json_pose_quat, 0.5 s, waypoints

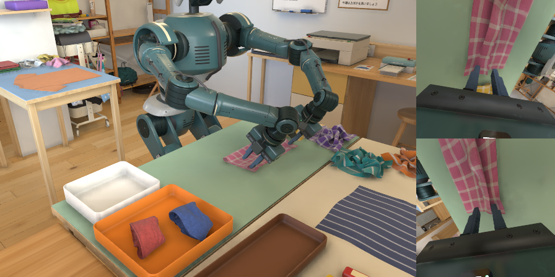R 448 -180 27, -57 1 -82, 82 -1 -57, 26. L 449 45 29, -58 0 -81, -81 1 58, 26. Base. Camera 1028 -982 565, -62 66 -42, 73 69 -1
{"right": {"position": [0.448, -0.180, 0.027], "rotation": [0.214, -0.679, -0.670, 0.211], "gripper": 0.026}, "left": {"position": [0.449, 0.045, 0.029], "rotation": [0.216, 0.670, -0.677, -0.216], "gripper": 0.026}, "base": [0.000, 0.000, 0.000]}

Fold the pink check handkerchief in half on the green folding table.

{"right": {"position": [0.463, -0.180, 0.035], "gripper": 0.029}, "left": {"position": [0.465, 0.045, 0.037], "rotation": [0.215, 0.671, -0.678, -0.212], "gripper": 0.029}}
